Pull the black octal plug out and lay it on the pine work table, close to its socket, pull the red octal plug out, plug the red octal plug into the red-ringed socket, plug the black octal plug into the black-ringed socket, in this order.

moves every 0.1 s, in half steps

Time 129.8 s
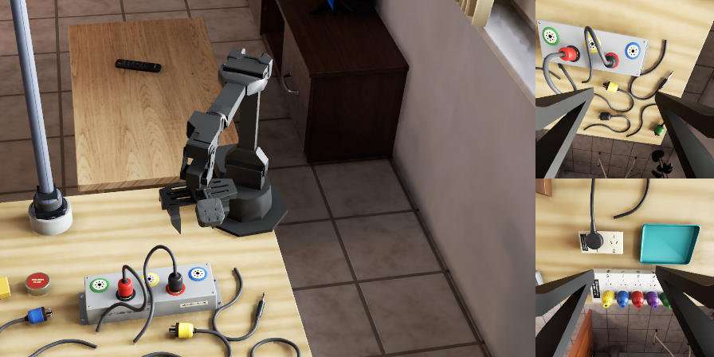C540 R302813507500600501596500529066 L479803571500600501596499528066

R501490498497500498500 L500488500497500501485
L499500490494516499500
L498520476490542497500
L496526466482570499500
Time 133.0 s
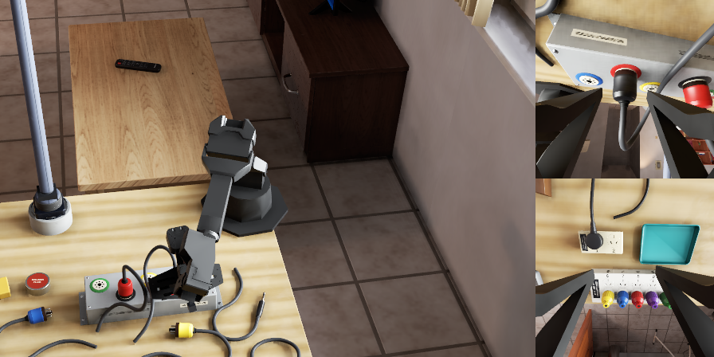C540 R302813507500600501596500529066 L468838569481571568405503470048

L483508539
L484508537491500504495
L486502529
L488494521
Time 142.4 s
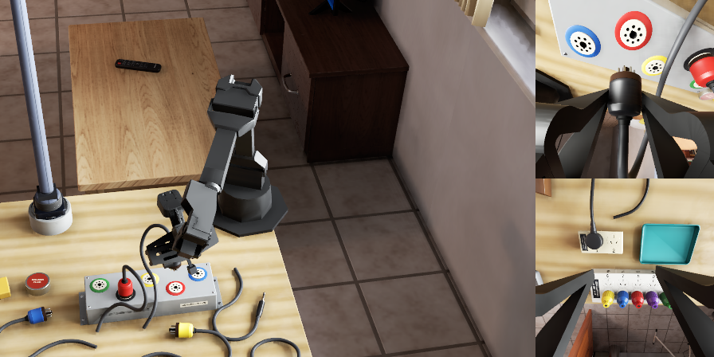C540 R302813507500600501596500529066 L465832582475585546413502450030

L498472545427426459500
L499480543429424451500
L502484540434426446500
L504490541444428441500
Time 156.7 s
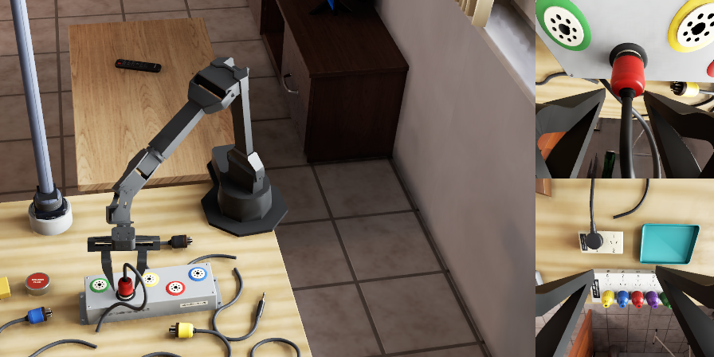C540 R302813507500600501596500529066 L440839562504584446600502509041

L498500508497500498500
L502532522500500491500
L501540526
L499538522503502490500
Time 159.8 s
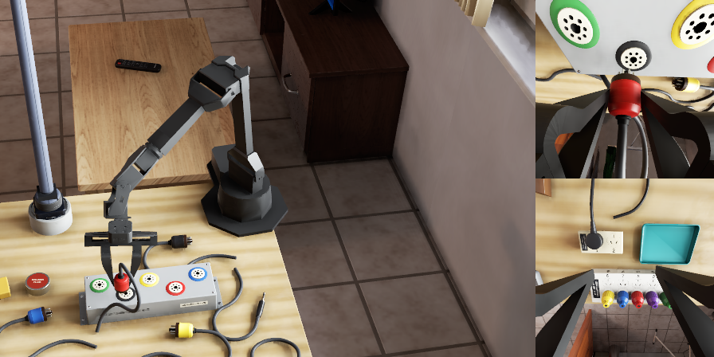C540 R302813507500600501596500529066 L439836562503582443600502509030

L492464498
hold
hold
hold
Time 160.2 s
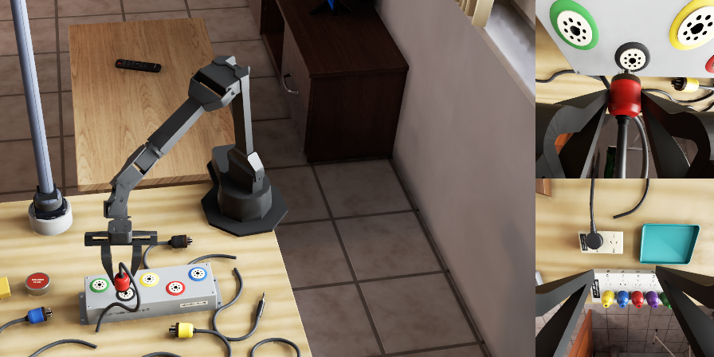C540 R302813507500600501596500529066 L439836563504582443600501508030

L513432498492492507500
L537402503490480506500
L561386509485456506500
L577392514483434506500
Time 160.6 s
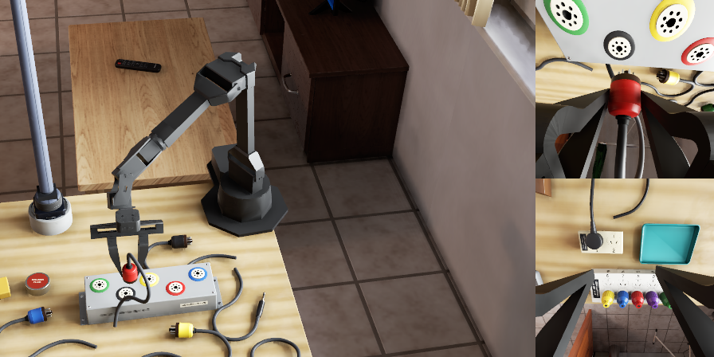C540 R302813507500600501596500529066 L445829564512581443598500522030

L589426518482416504500
L595458519483410497500
L597492523485412494500
L595522524489422491500
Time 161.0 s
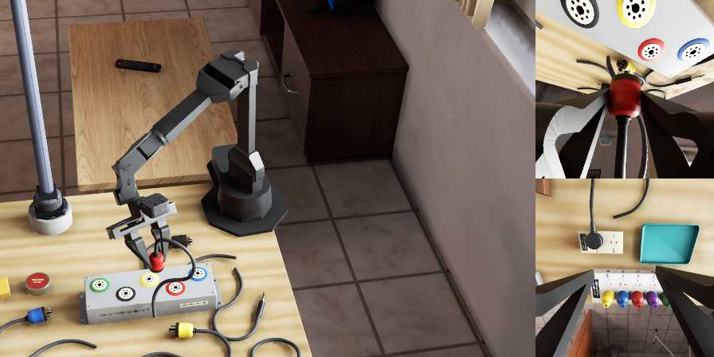C540 R302813507500600501596500529066 L459825568540577450576503564030

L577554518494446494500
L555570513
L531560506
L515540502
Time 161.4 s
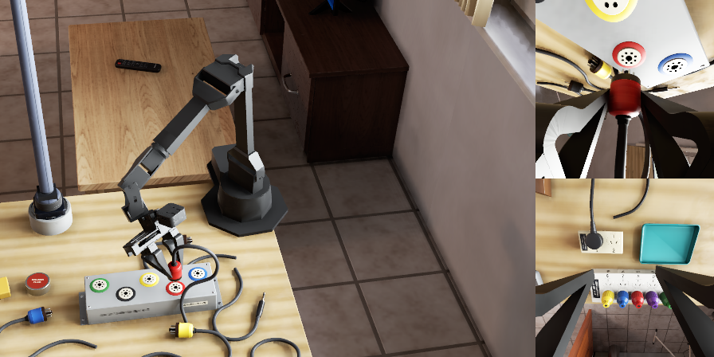C540 R302813507500600501596500529066 L467835570550575457564502577030

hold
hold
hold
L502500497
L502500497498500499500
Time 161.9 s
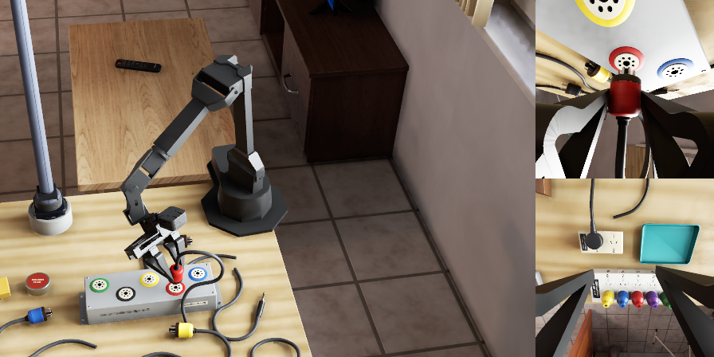C540 R302813507500600501596500529066 L468836570550575457564502577030

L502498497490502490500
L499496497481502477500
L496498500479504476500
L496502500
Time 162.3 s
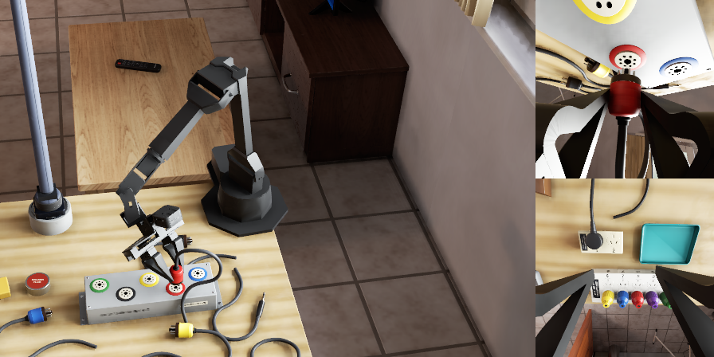C540 R302813507500600501596500529066 L468836570556567451564503577030

L496502500
L500500500498502496500
L500498500
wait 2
L503500499498498499500
L503502499
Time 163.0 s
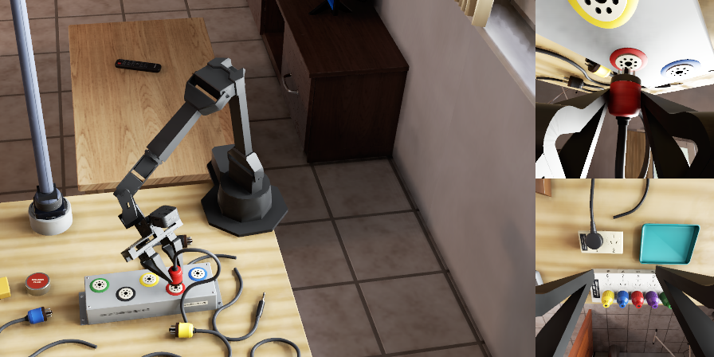C540 R302813507500600501596500529066 L467837570556566450565503576030

L504504498499496497500
L502504497499498497500
L500504496
L498504495
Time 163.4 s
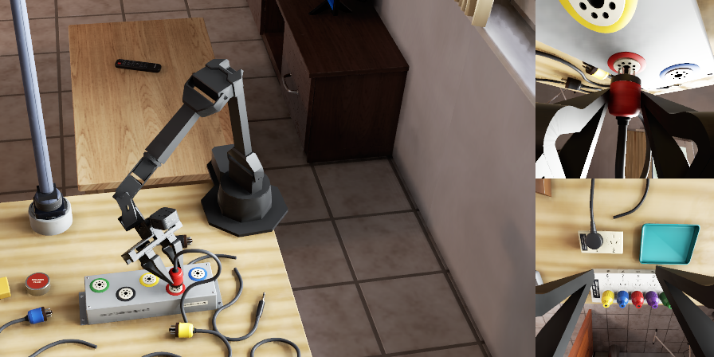C540 R302813507500600501596500529066 L467838570557565450564502577030

L498504495
L498504495497498501500
L498506495498500499500
L498508495501502498500
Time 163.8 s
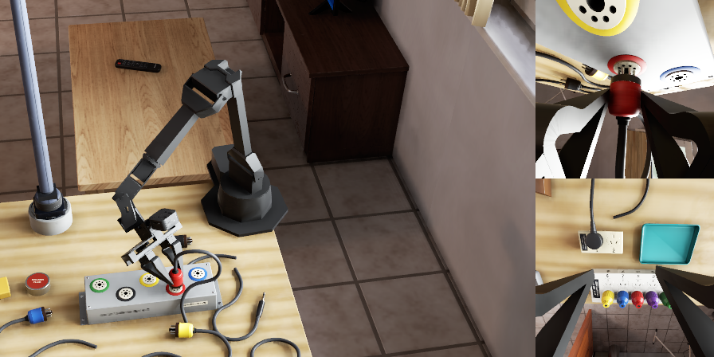C540 R302813507500600501596500529066 L467839570558565450564502577030

hold
L498508495
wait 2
L501504498496494502500
L502500501493490505500
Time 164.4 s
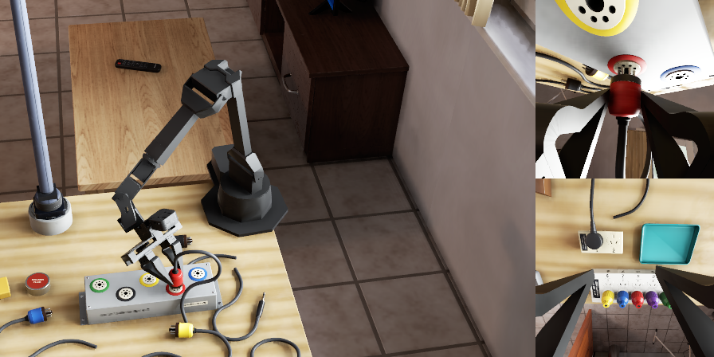C540 R302813507500600501596500529066 L467839570558565450564501577030

L501500498496494502500
L498498495502504497500
L497496494508514491500
L495496493509516492500
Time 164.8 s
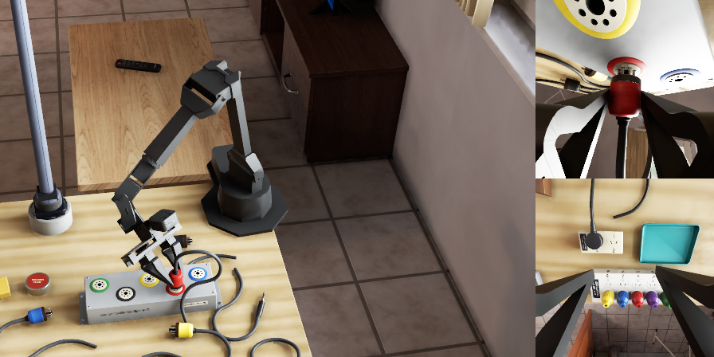C540 R302813507500600501596500529066 L467840570558564450564501577030

L498498495502504497500
L503500499494492503500
L501500498493492505500
L499502497497498501500
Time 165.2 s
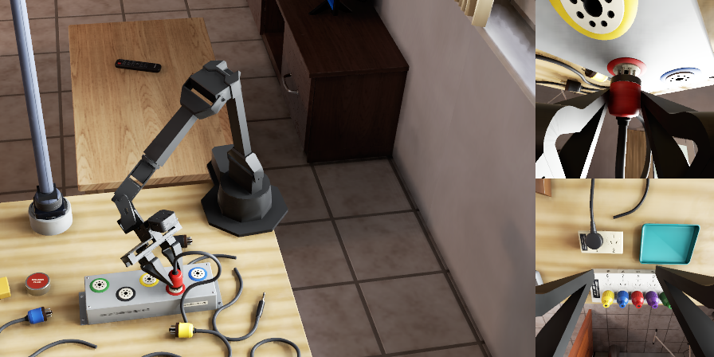C540 R302813507500600501596500529066 L467840570558564450564501577030

L498502495
hold
L498500495
L498500495500502500500
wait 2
L503510499
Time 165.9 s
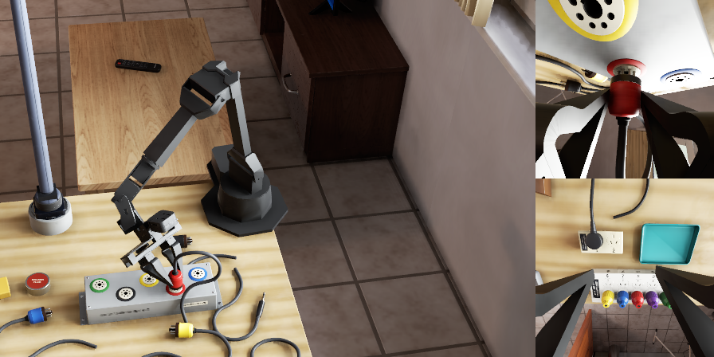C540 R302813507500600501596500529066 L467840570558564450564500576030

L504520505501500503500
L503530506503500502500
L499538506509500500500
L498538508
